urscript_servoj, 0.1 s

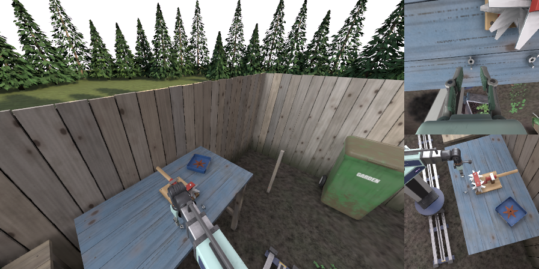R joints -48 89 46 46 0 -89 -10, 423 407 78, 0 0 -100, 84 -54 0, 36. Torso joints 663. Base. Camera 43 192 840, 85 21 -48, 24 -97 0
servoj([-0.8302, 1.5572, 0.046, 0.046, -0.0023, -1.5565, -0.1721])
rq_move(159)
set_torso([0.663])
set_base([0.000, 0.000, 0.0000])

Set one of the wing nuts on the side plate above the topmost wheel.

servoj([-0.8322, 1.5125, 0.045, 0.045, -0.0017, -1.5129, -0.1962])
set_base([0.000, 0.000, 0.0001])
